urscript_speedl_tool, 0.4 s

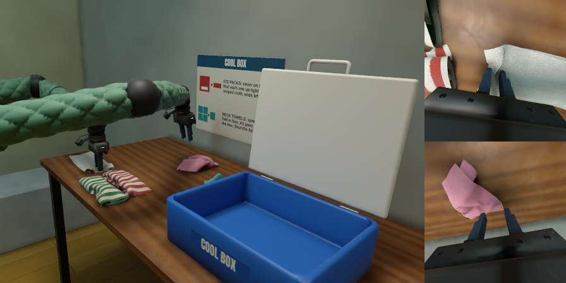R -108 392 1464, 14 98 16, -70 -2 72, 39. L -486 508 1326, 0 100 0, -62 0 78, 17. Camera 525, 1 27 96, 100 -3 0

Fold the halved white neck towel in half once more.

speedl(in_tool([0.000, 0.000, 0.000, 0.00, 0.00, 0.00]), a=5) # right
rq_move(164) # right
speedl(in_tool([0.001, 0.010, -0.001, 0.00, 0.00, 0.00]), a=5) # left
rq_move(234) # left
